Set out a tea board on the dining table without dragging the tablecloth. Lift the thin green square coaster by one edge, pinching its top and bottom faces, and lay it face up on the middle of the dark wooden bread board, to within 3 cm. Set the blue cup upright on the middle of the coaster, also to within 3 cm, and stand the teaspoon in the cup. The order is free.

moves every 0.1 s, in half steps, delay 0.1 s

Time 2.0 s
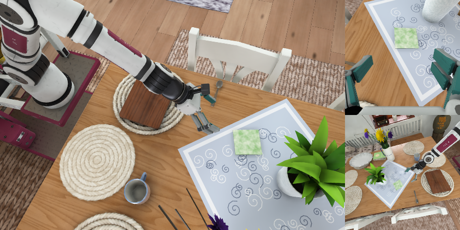C566 R519676326568572486495486401107e409576356

R559546459506464501497
R555546460504464499500e539576421
R551544467505462497500e537580431
R543542471505462495500
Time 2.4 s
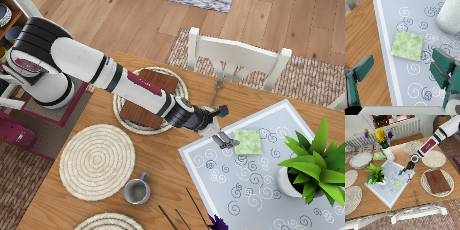C566 R532686317567574507522490403104e419592336

R534538475506464491500
R529534480507464486500e517582442
R525532483507464486500e520584457
R526530487507466486500e525592462
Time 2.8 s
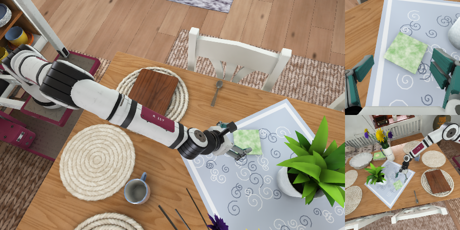C566 R539695312566569529548492412104e425610322

R522530485505468487500e523600465
R516522487506474489500e521588482
R511516492504482491500
R506508499
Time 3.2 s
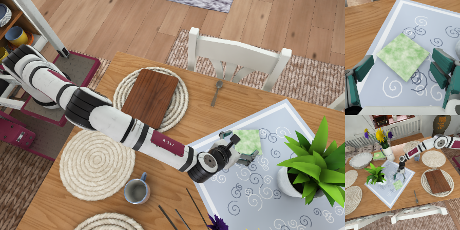C566 R544700310562563547565491425104e430631316

hold
R498500502500500500500
R498500500
hold
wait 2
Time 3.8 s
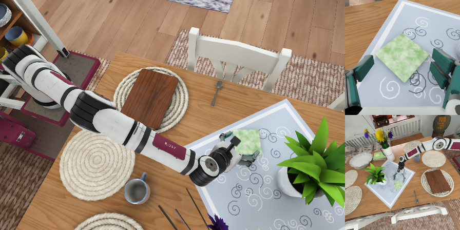C566 R544701309562562548567491426104e431635316

hold
R496500503
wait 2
R505514505
R510530510
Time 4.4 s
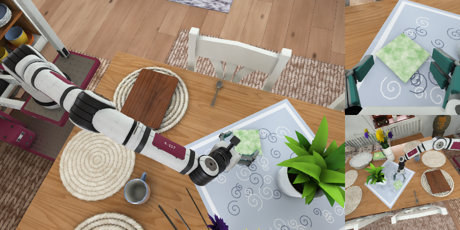C566 R544701310562562548567491426104e431634316

R508538511
R505532505
R502524502
R500516502
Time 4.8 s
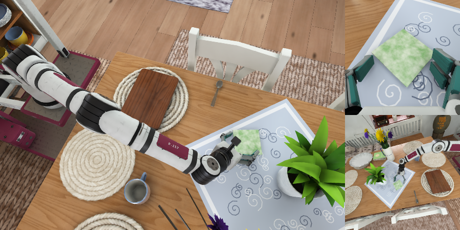C566 R546708311562562548567491426104e433640317

hold
R498510500
hold
hold
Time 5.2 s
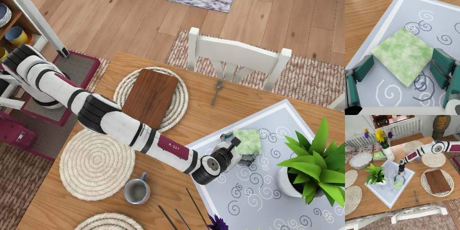C566 R546709311562561548567491426104e434642317

R498506502
R498502502
R501496504
R506492509
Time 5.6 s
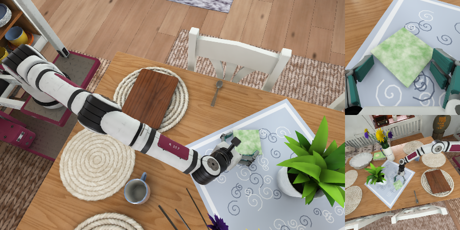C566 R546709311562562548567491426104e434641317

R510492518500502498500
R509498527500504500500
R506500529500506500500
R501500526500506500500
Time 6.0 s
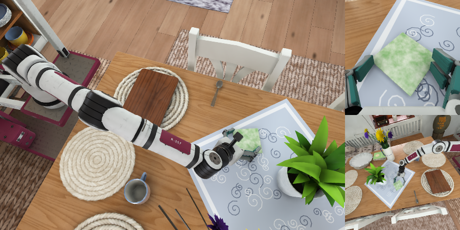C566 R549708316563562547565491425104e435639319

hold
R499498504
hold
hold
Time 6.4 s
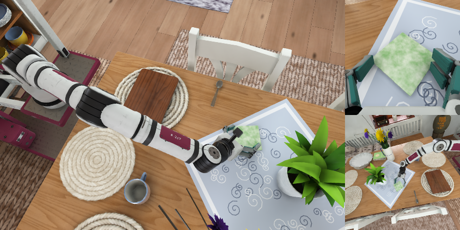C566 R549708318564561546564491423104e434636320

hold
R498502498500494500500
R497502496500492500500
R499502506500498500500
R500500522500506498500
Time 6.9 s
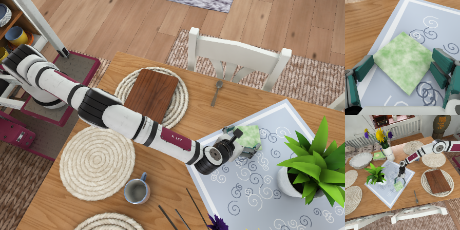C566 R549708318563562548566491425104e435638320

R502500540500514498500
R504498552498518500500
R506500562498518500500
R509500565500516500500
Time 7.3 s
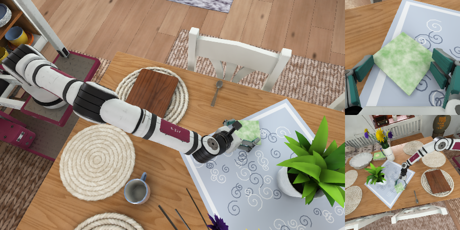C566 R550708326567561542559490420104e434630322

R508500562500516500500
R510500559500514500500e501480516
R507500545500510500500
R504500532500508500500
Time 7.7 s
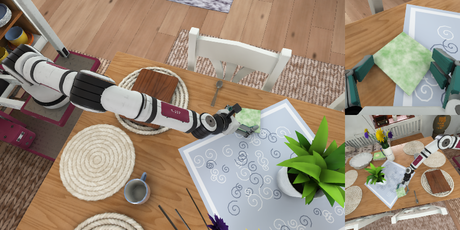C566 R552708339572561533549490413104e434624326

R502500518
hold
hold
R506500521500506500500
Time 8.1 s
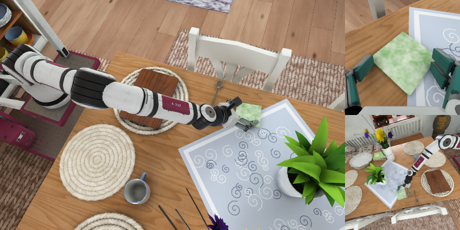C566 R553708343573561530546490412104e435623327

R513500544500512500500
R519500564500514500500
R522500567500516500500
R525500573500518500500
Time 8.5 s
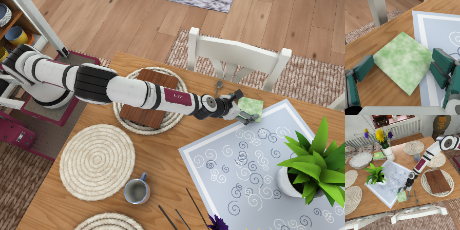C566 R556708352575562525539490409104e437623331

R526500570500518500500
R524500560500516500500
R520500547500514500500
R515498534500510498500
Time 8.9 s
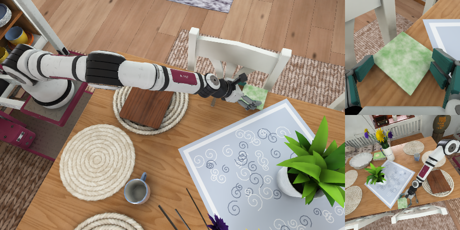C566 R562708366577562516527490404104e442624342

R509498523
R502500510500502500500
hold
hold
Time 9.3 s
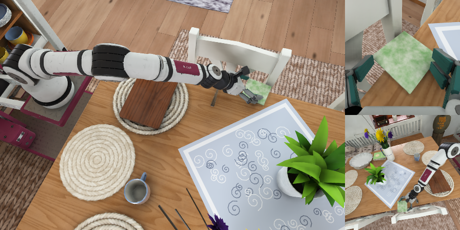C566 R564708372578562512523490403104e444624348

hold
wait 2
R497500496
R497500495
hold
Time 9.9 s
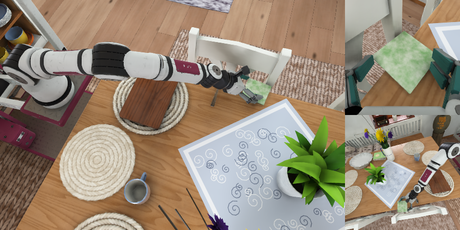C566 R564708371578562512522490403104e444624348

hold
R490492500498500498500
R484482499496498499495
R485482505487492496500
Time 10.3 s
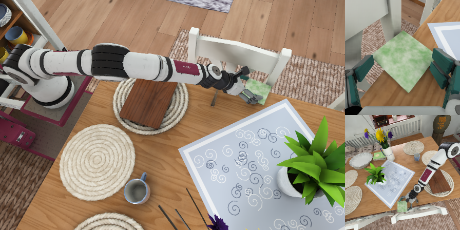C566 R564708371578561511522489403104e443624347

R491488514478486494492
R493492516472482491500
R495492515470480492495
R495496517470480492500
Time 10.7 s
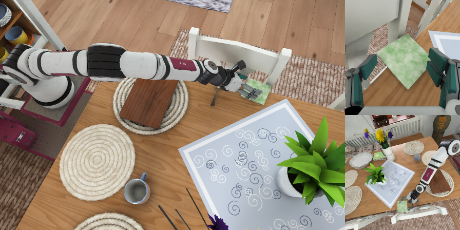C566 R562704373580560509531474408093e442621345

R496496521469480490495
R494500520470482492500
R493500518472482491500
R495500515476484493497
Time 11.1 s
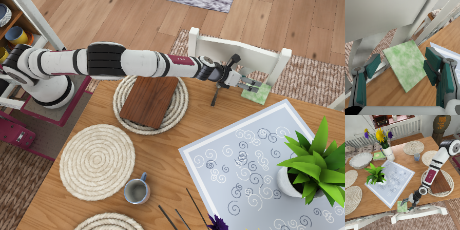C566 R561704377582557508541452423083e442621347

R496502509483490495500
R497498507491494498500
hold
hold
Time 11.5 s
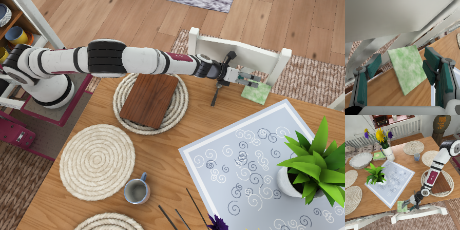C566 R561704380583555508545440434080e443620348

hold
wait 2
R498500502
hold
hold
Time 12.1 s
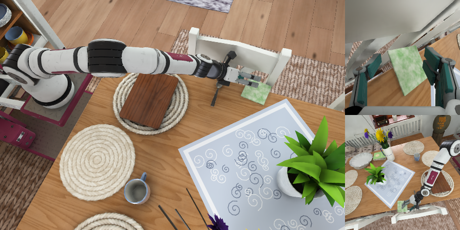C566 R561704380583555508546440434080e443620348

hold
R504508497
R509516496
R513522495
R517524494
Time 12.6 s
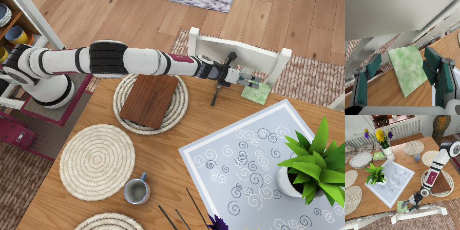C566 R562706380583555508546440434080e444622349

R523520491
R525508491500500498497
R520498490499500496500
R515492493497498495494
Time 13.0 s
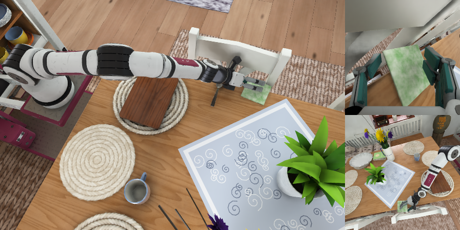C566 R567709378583555508545440434077e446628351

R505484495492496491500
R494476499489494488484
R486472501483492485500
R484472499475490487482
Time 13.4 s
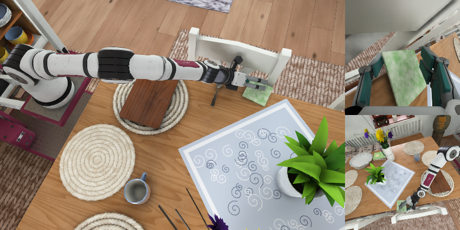C566 R569706377586550508544434439060e446629348

R483478497471490489500
R485482495467492490488
R487488495466494493500
R487492495466494495495
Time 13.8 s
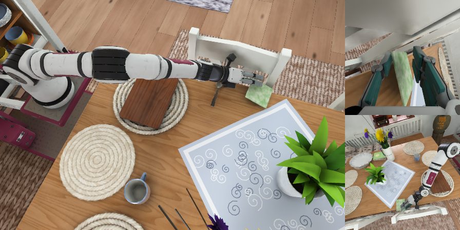C566 R565701377590544504541419458033e444624347

R489494494471496496500
R493494495479498496500
R496496499489498498500
hold
